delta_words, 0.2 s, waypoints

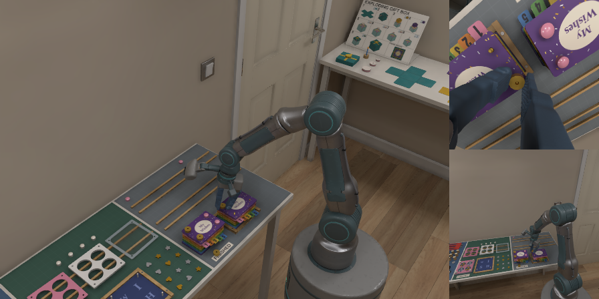R 32 1269 1312, -14 99 0, -99 -14 -1, 21. Base. Camera 2148, 2 61 79, 100 -4 0

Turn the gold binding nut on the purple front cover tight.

R down 1 away 5 cw 31 tipleft 1 close 6 B500499500
